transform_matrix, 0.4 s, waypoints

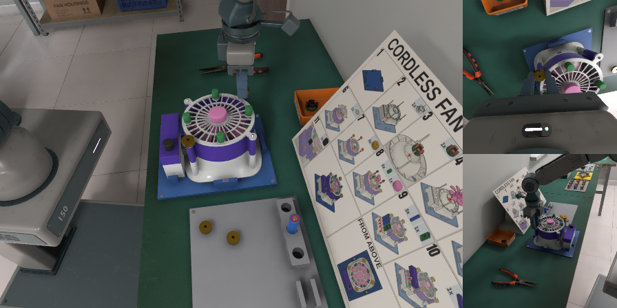R 557 171 126, 0 -1 -100, 3 -100 1, 22. Camera 605 -336 542, -10 61 -78, 99 10 -5
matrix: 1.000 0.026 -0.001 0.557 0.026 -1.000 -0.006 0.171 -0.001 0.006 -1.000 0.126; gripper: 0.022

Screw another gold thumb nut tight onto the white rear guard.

matrix: 0.569 -0.822 0.005 0.559 -0.822 -0.569 -0.002 0.171 0.004 -0.003 -1.000 0.122; gripper: 0.000
